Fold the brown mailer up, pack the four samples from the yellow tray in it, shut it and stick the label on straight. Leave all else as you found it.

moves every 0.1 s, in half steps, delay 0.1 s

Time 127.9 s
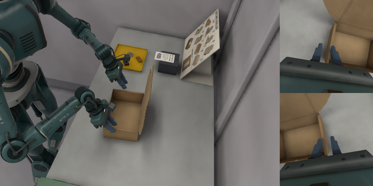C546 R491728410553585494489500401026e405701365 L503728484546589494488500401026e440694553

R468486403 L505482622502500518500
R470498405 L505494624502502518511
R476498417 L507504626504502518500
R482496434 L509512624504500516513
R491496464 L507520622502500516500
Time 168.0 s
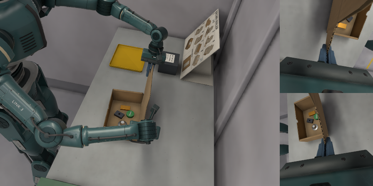C546 R520715402499582558599511487002e445673367 L530714484487597481401489513003e474651534

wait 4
R498498498 L498498500
hold
hold
hold
R494498500498516498500 L490498502502486498500
R484498502496532496500 L482498500502468496500
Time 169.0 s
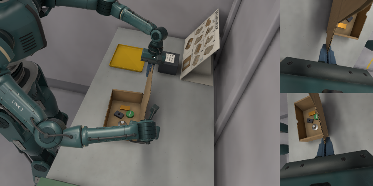C546 R519715402500582558598511485002e443674365 L530714484487597481401489511002e474651536

R474496505496544496500 L474496499502456494500
R470496509496552496500 L470496499502448494500e485494550
R470500513496560494500 L466498495502440494500e483490548
R468500517496564494500 L464500493500434492500e485490542
R469502521496564494500 L466500487498432492500e491496526
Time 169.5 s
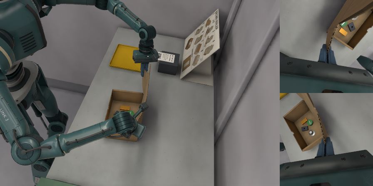C546 R512714405532583546580503440002e423683354 L522714483504598482407497464002e470650550

R473504523498564494500 L470500485498434494500
R477506527500566494500 L472502481496434494500
R479506529502566494500 L473502479496432494500
R485506528504562494500 L477502477494434494500
R489508526504560494500 L481504476494438494500
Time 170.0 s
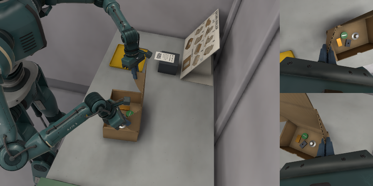C546 R506715412559579516529497404002e416693360 L514715478522597489446503416002e469651551

R493508526504558494500 L485504476492442494500
R495508524504554494500 L487502476492446494500e507510476
R496506518504544494500 L491502480492454494500e507508476
R496508514504536494500 L494502484492462494500e504510484
R490516508502522484500 L488510492492476484500e496514500
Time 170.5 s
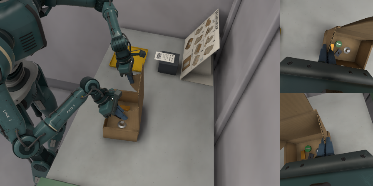C546 R504716418566574488481500402002e418703377 L510716472532595498493500400002e471654544

R484522504497510470500 L482518498493490470500
R478528501495502462500 L478522505493498462500
R480530497493498462500 L478524507493502460500
R482532494491494460500 L480528507495506460500
R484532492489492464500 L484526506497508462500
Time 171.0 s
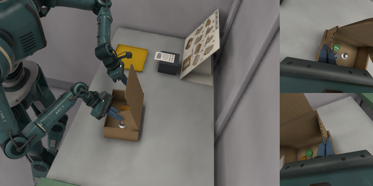C546 R499721420585550483478505403002e401706373 L506722472560580496497497400002e467662548

R490522494491496478500 L488516504497506476500
hold
L498500502498502500500
hold
L498498502498500500514
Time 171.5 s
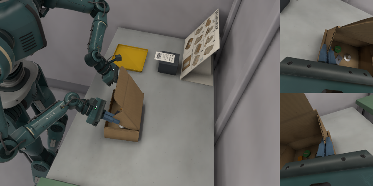C546 R497724420591537485482504402002e397706372 L504725473571571493493497400002e465665549

L494498502498498500512
R502504496500500500500 L490498502498498500520e500498504
L486494502e502494504
L482486502
L468468505
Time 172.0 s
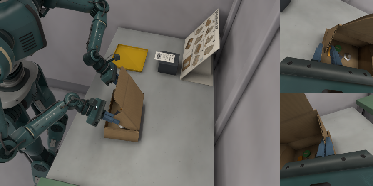C546 R497724420592537485482504402002e397706371 L501723474571570494494497400025e465665549

L454446507500500502506
L456420517500504502500e501464526
L469402523504510504505e503440536
R498504494496494502500 L484390504514530512500e507420530
R496502490492488502500 L497392476522550517506e512406516
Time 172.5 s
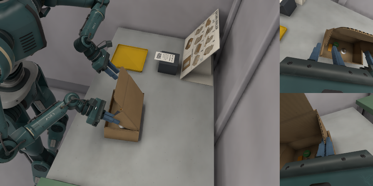C546 R497724419592537485483504402002e396705370 L491703477568573490488498401036e466652556

R496502492494490502500 L511404458527562521500e514408502
L521422451529566525506
R500502500 L533446455529568525500
L539472461527566523506
L543494471527566523500
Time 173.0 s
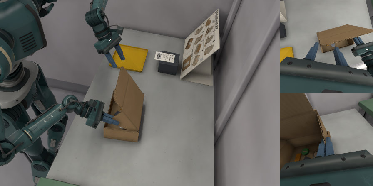C546 R497724418592537489488499401002e396704367 L497683467540589479434512426052e470634552

L543508479527566523506
L540514485529568523500
L536514487529568523506
L526510485527566523500
L518510484527562521506
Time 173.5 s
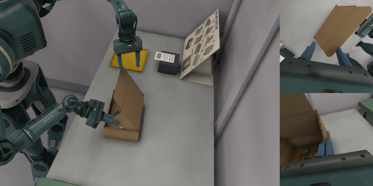C546 R497724418592537489488499401002e396704367 L507684461505599489402503483066e476633534

L510520486518544514500
L506528488510524508500
L504522494504510504500
hold
L500500500500500498500
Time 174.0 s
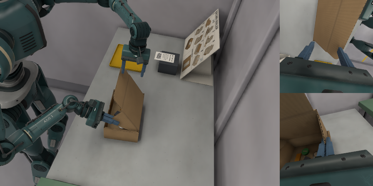C546 R497724418592537489488499401002e396704367 L509689458492600501401492511072e477635523

hold
hold
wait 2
L502500500
L502502500
hold
